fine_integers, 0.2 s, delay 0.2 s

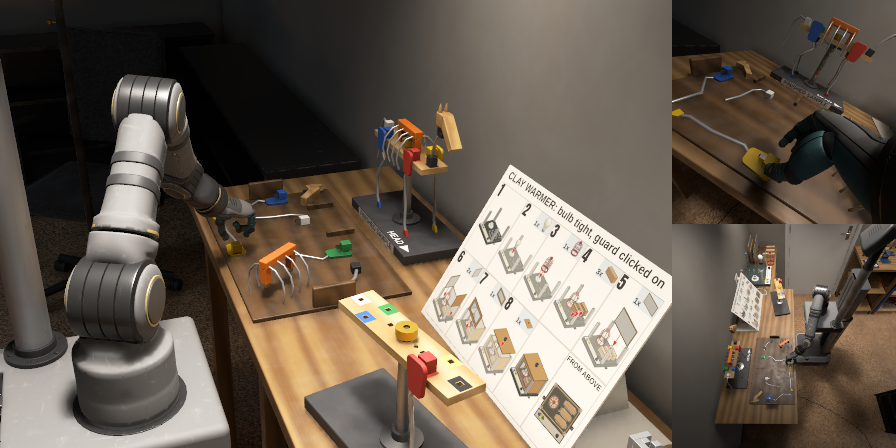R 310 481 56, 0 37 -93, 100 1 0, 17, tips 13 19 105, 13 60 105, 6 36 62. Base. Camera 43 -902 761, 29 85 -44, 95 -32 0
30991,48141,5613,-20010,-20263,-3893,1672,1285,1900,10457,1272,6015,10532,556,3648,6196,0,0,0

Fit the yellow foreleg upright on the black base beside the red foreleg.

30902,48014,4167,-20015,-20267,-3889,1650,1303,1872,10456,1271,5984,10529,554,3668,6149,-2,-3,-1
